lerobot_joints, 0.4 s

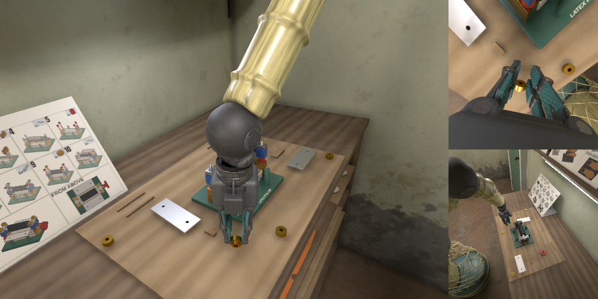R joints 128 12 32 111 -62 -42 -41, 675 -59 61, 4 -8 -100, -95 -32 -2, 22. Torso joints 609. Base. Camera 519 301 464, 38 -79 -48, -91 -40 -5
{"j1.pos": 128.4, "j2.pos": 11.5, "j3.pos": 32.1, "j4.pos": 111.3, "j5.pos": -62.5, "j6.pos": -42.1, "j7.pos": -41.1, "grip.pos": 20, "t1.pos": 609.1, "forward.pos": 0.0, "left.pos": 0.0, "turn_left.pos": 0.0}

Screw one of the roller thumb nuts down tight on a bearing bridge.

{"j1.pos": 126.7, "j2.pos": -2.0, "j3.pos": 35.8, "j4.pos": 112.2, "j5.pos": -83.8, "j6.pos": -65.1, "j7.pos": -19.9, "grip.pos": 12, "t1.pos": 608.6, "forward.pos": 0.1, "left.pos": 0.0, "turn_left.pos": 0.0}
